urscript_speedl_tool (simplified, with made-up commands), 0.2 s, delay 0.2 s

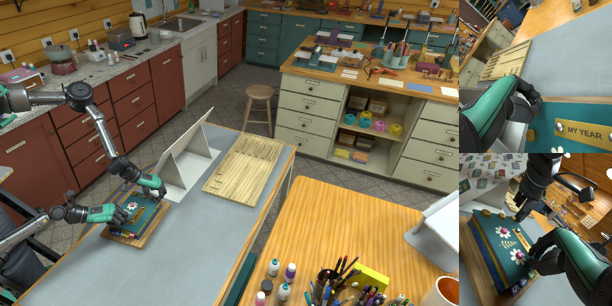R -398 896 725, 41 90 13, 85 -43 29, 1, tips 17 40 124, 23 56 126, 6 56 126, -10 40 66, -21 39 60. L -293 900 843, 1 100 1, -97 1 -22, 0, tips 18 -45 121, 24 -53 124, 6 -57 123, -9 -41 57, -21 -41 52. Base. Camera 977, 1 61 79, 100 -1 0

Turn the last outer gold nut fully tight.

right: speedl(in_tool([0.000, 0.000, 0.000, 0.00, 0.00, 0.00]), a=5)
right: rq_move(204)
right: set_thumb([-0.006, 0.000, -0.005])
right: set_index([0.000, 0.000, 0.000])
right: set_middle([0.000, 0.000, 0.000])
right: set_ring([0.000, 0.000, 0.000])
right: set_little([0.000, 0.000, 0.000])
left: speedl(in_tool([0.000, 0.000, 0.000, 0.00, 0.00, 0.00]), a=5)
left: rq_move(255)
left: set_thumb([0.000, 0.000, 0.000])
left: set_index([0.000, 0.000, 0.000])
left: set_middle([0.000, 0.000, 0.000])
left: set_ring([0.000, -0.005, -0.003])
left: set_little([0.000, 0.000, 0.000])
set_base([0.000, 0.000, 0.00])
